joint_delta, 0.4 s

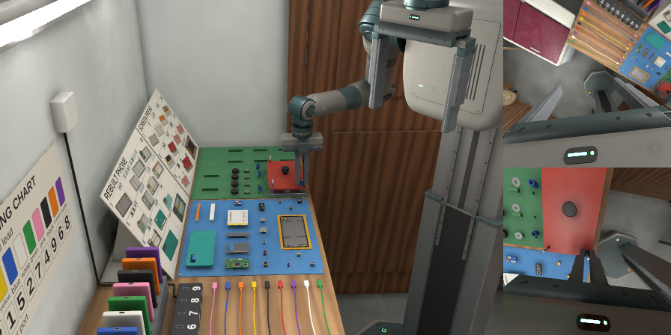R joints -46 25 27 134 -143 95 -53, 150 -451 56, -2 2 -100, -80 60 2, 13. L joints 116 37 -88 112 -64 98 -103, 500 153 562, 0 0 -100, 0 -100 0, 128. Torso joints 939. Base. Camera 1152 577 843, -54 -70 -46, -79 62 -2

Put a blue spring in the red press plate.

R492492501502490482494488 L500500500500500500500500 B500500500
